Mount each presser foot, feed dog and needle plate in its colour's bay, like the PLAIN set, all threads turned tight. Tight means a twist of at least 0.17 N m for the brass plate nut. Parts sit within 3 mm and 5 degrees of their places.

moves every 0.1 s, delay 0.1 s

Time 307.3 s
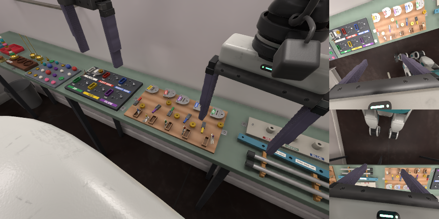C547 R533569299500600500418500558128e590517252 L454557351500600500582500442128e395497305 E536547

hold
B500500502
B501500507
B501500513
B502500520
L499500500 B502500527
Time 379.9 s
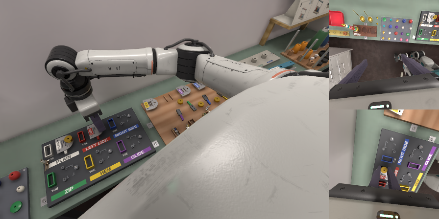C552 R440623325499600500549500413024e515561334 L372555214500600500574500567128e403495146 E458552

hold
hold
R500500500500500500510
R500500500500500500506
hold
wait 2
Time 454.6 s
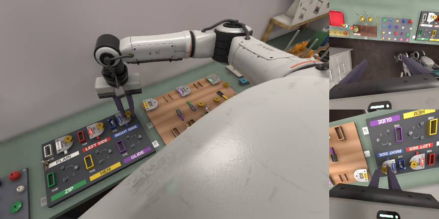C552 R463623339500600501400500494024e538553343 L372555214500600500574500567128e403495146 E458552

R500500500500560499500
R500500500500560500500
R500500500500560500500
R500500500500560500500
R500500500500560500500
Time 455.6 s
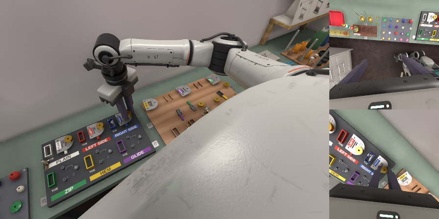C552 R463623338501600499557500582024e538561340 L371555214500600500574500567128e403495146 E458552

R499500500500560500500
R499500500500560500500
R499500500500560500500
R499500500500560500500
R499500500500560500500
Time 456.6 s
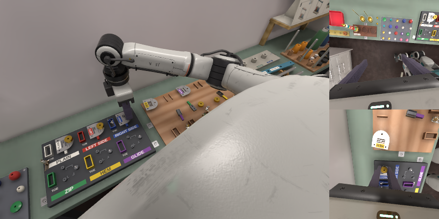C552 R463623339498600500535500406024e538570336 L371555214500600500574500567128e403495146 E458552

hold
hold
R500500500500499500510
R500500500500499500506
hold
hold
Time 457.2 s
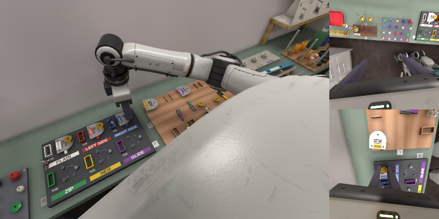C552 R463623338498600500530500405024e538571336 L372555214500600500574500567128e403495146 E458552

hold
hold
R500500500500496500500
R500500500500475500500
R500500500500453500500
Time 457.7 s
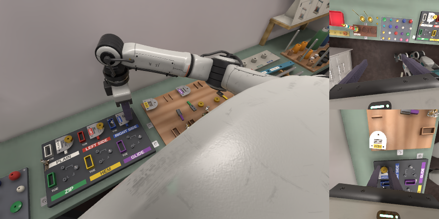C552 R463623338498600500533500406030e538571336 L372555214500600500574500567128e403495146 E458552

R500500500500443500500
R500500500500441500500
R501500500500440500500
R500500500500440500500
R500500500500440500500
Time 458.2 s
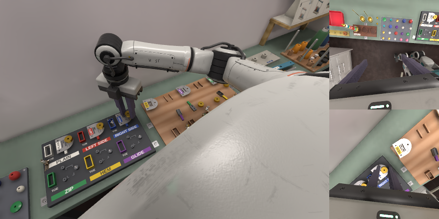C552 R463623338499600499597500477030e538566339 L372555214500600500574500567128e403495146 E458552

R500500500500440500500
R500500500500440500500
R500500500500440500500
R501500500499441500500
R500499500499441500500
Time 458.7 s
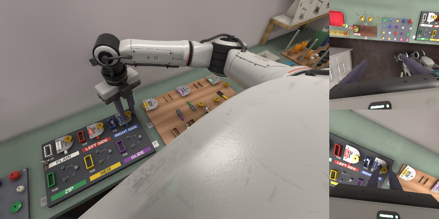C552 R463623338501600499562500578030e537561340 L372555214500600500574500567128e403495146 E458552

R500500500500440500500
R500500500500440500500
R500500501500440500500
R500500501499440500500
R500500500499440500500
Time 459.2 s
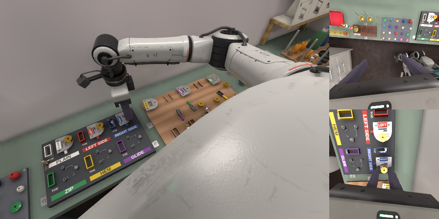C552 R463623339502600501457500590030e537557342 L372555214500600500574500567128e403495146 E458552

R500500500500441500500
R500500500500441500500
R500500500500440500500
R499500500500440500500
R500500500500440500500
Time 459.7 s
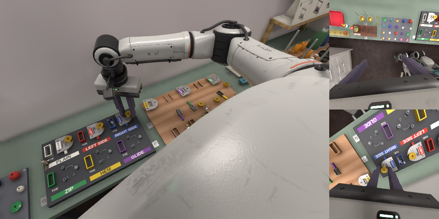C552 R463623339500600502400500500030e538553343 L372555214500600500574500567128e403495146 E458552

R500500500499440500500
R500499500499440500500
R500500500500440500500
R500500499500445500495
R499500500500465500500
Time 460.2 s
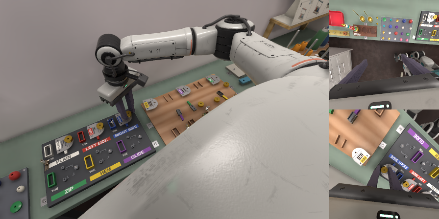C552 R463623339499600501456500410030e539551343 L372555214500600500574500567128e403495146 E458552

hold
R500500500
R500500500501500500495
hold
R500500500500504500495
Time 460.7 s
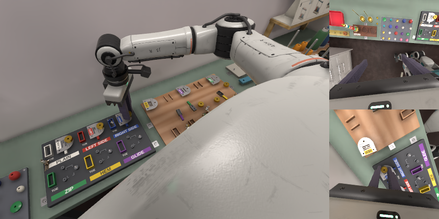C552 R463623339499600500486500401024e539550343 L372555214500600500574500567128e403495146 E458552

R500500500500525500500
R500500500500548500500
R501500500500558500500
R501500500500559500500
R500500500500560500500
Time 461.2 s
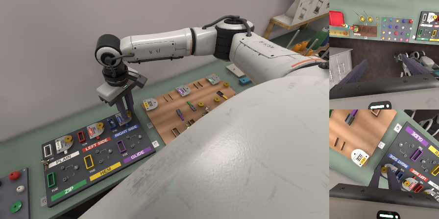C552 R463623339499600501433500425024e539552343 L372555214500600500574500567128e403495146 E458552

R500500500500560500500
R500500499500560500500
R500500499500560500500
R500500499500560500500
R500500499500560500500
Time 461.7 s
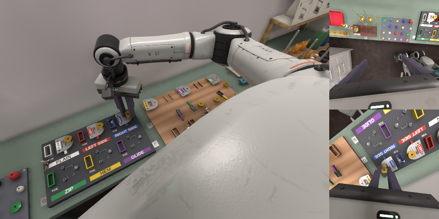C552 R463623339501600501404500528024e538555342 L372555214500600500574500567128e403495146 E458552

R500500499500560500500
R499500499500560500500
R499500499500560500500
R499500499500560500500
R499500500500560500500
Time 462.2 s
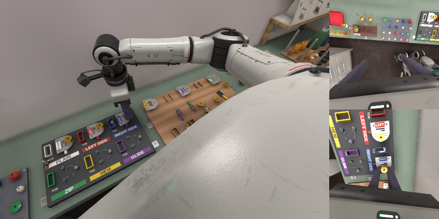C552 R463623339501600500484500599024e538558341 L372555214500600500574500567128e403495146 E458552

R499500500500560500500
R499500500500560500500
R499500500500560500500
R499500500500559500500
R499500500500559500500
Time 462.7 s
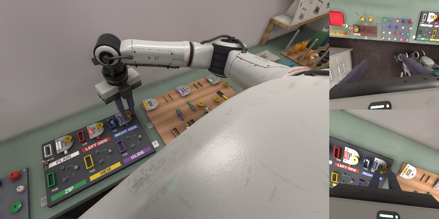C552 R463623338501600499582500557024e538562340 L372555214500600500574500567128e403495146 E458552

R499500501500560500500
R499500501500560500500
R499500501500560500500
R500500501500560500500
R500500501500560500500
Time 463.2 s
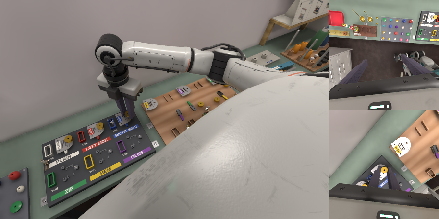C552 R463623338499600499588500452024e538567338 L372555214500600500574500567128e403495146 E458552

R500500501500556500500
R500500501500535500500
R500500501500513500500
hold
hold
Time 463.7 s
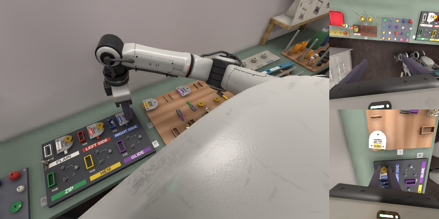C552 R463623338498600500530500404024e538571336 L372555214500600500574500567128e403495146 E458552

R500500500500500500510
R500500500500500500506
hold
hold
hold
hold
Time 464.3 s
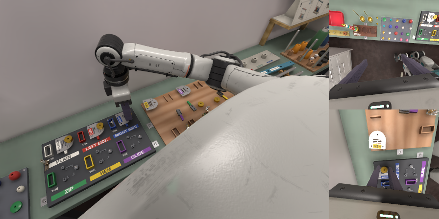C552 R463623338498600500529500404030e538571336 L372555214500600500574500567128e403495146 E458552

R500500500500495500500
R500500500500475500500
R500500500500453500500
R500500500500442500500
R501500500500440500500
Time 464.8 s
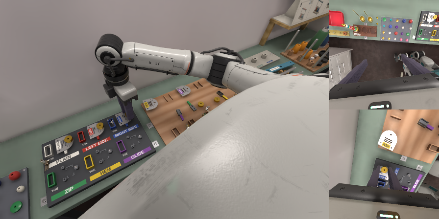C552 R463623338499600499570500428030e538569337 L372555214500600500574500567128e403495146 E458552

R501500500500440500500
R500500500500440500500
R500500499500440500500
R500499500500445500495
R500500500500465500500
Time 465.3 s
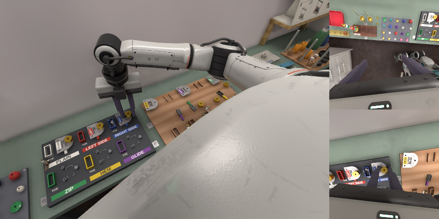C552 R463623338500600498595500531030e538564339 L372555214500600500574500567128e403495146 E458552

hold
hold
hold
R500500500500500500495
hold
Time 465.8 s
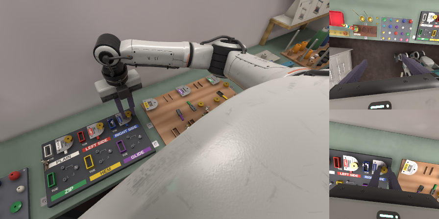C552 R463623339501600499587500550024e538562340 L372555214500600500574500567128e403495146 E458552

hold
R500500500500504500500
R500500500500521500500
R500500500500539500500
R500500500500548500500
R499500500500550500500
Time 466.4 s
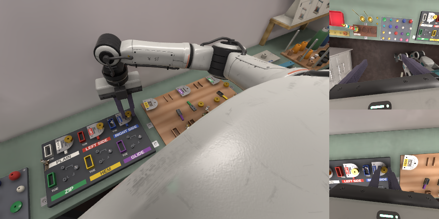C552 R463623339500600499598500522024e538564339 L372555214500600500574500567128e403495146 E458552

R499500500500550500500
R499500500500551500500
R499500500500551501500
R499500500500548500500
R500500500500531500500
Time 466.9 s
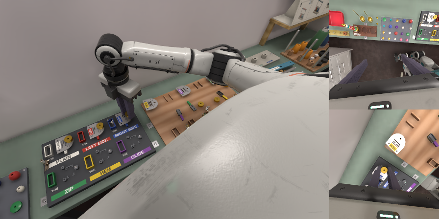C552 R463623338499600499577500436024e538568337 L372555214500600500574500567128e403495146 E458552

hold
R500500501
hold
R500500501500501500510
R500500501500501500507
hold
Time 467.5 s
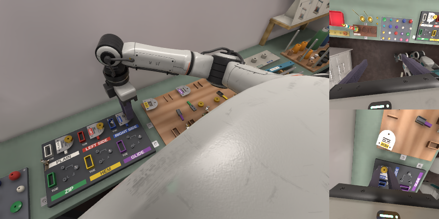C552 R463623338498600499557500418024e538569337 L372555214500600500574500567128e403495146 E458552

hold
hold
hold
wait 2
R500495499
R501489499
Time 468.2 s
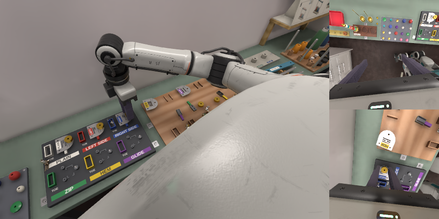C552 R463623339498600499556500417031e538569337 L372555214500600500574500567128e403495146 E458552

R506481500500496500500
R514477500500491500488
R530484501500481500500e529480510
R546493501500470499500e547480508
R559499501500462499500e559484501
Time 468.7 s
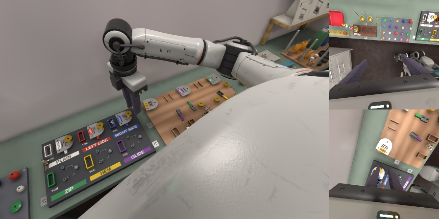C552 R473614339498600500572501431021e545563340 L372555214500600500574500567128e403495146 E458552

R566501500500457499500e567483494
R569503500500455499500e569476488
R568505500500455499500
R568507501500456499500
R567508501500456499500
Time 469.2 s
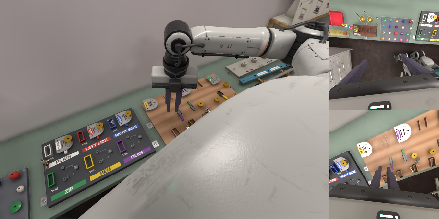C552 R508616339499600500600501505019e580551335 L372555214500600500574500567128e403495146 E458552

R561508501500460499500
R551507501500467500500
R533505501500478500500
R517503501500488499500
R507502501
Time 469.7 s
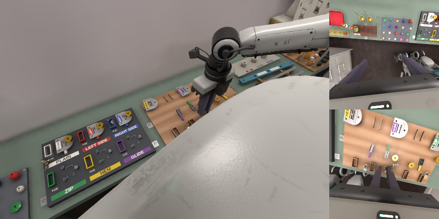C552 R534619339499600501580500560019e604531319 L372555214500600500574500567128e403495146 E458552

hold
R500500500500500500500
hold
R500500500
R501501500500499500500
R501504499
R501508499
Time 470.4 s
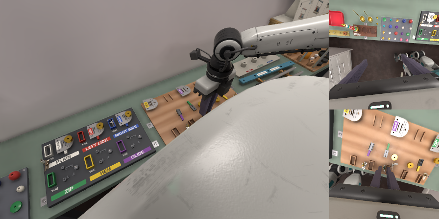C552 R535620339500600500578500562019e604530318 L372555214500600500574500567128e403495146 E458552

R500511500
R500509500
R500506500
hold
hold
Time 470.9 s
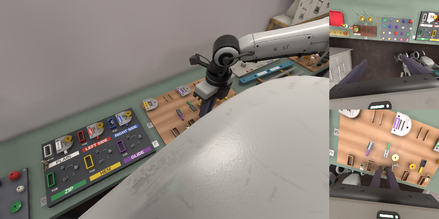C552 R536624339500600500578500562019e604531319 L372555214500600500574500567128e403495146 E458552

R500500500500499500495
hold
hold
hold
R499500500500500500496
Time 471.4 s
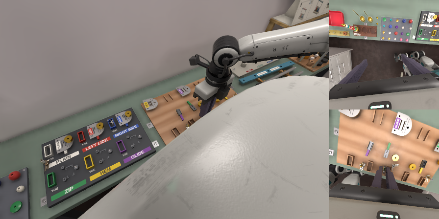C552 R536624339500600500578500563014e604531319 L372555214500600500574500567128e403495146 E458552

hold
R500500500500500500497
hold
hold
hold
R500495500
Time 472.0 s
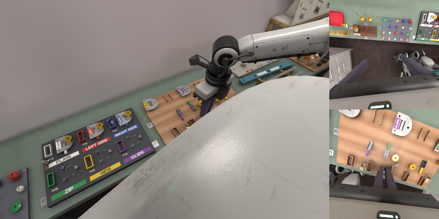C552 R535624339500600500578500563008e604531319 L372555214500600500574500567128e403495146 E458552

R499488500
R495478498
R489472495499501500500
R474476488
R459485481499501499500
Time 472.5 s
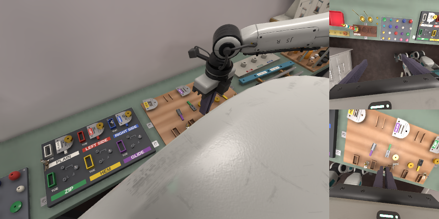C552 R533616338500600500578500562008e604531319 L372555214500600500574500567128e403495146 E458552

R448494476499502499500
R443499474499502499500
R441500473499502499500
R440500472499502499500
R440500471499502500500e427522518
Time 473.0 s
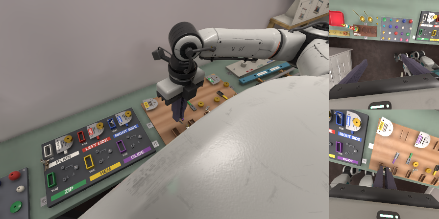C552 R506612326502600498580500560008e579553335 L372555214500600500574500567128e403495146 E458552

R440501471499501500500e429505514
R440500472499501500500e429495509
R440500472498502500500e432491503
R440500472e434495495
R440500471499502501500e436498488
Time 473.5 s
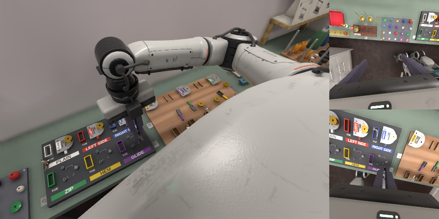C552 R473612310504600496582499557008e539557342 L372555214500600500574500567128e403495146 E458552

R440500471499502501500e438491484
R440500472498502501500e441489479
R440500472498502501500
R440500472498502501500
R440500472
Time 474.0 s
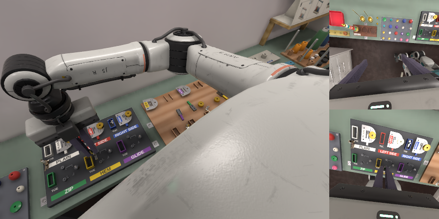C552 R441612295504600494584499554008e505553331 L372555214500600500574500567128e403495146 E458552

R443503473499501501500
R454510478499501501500
R467516485499501501500
R481516492
R492512497
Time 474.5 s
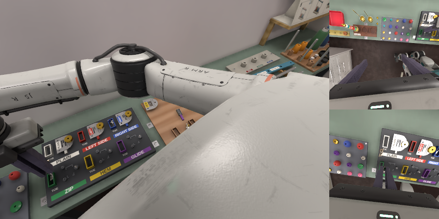C552 R415615283505600493585499552008e483551310 L372555214500600500574500567128e403495146 E458552

R498507500
hold
hold
hold
R500501500499501501500
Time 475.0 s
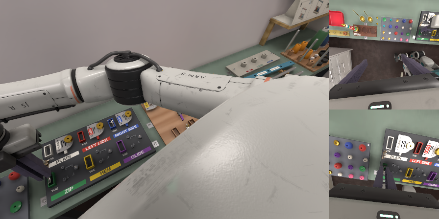C552 R413618282504600492586500552008e482552308 L372555214500600500574500567128e403495146 E458552

R500502500498501501500
R500504500
R500505500
R499505502
R499503503
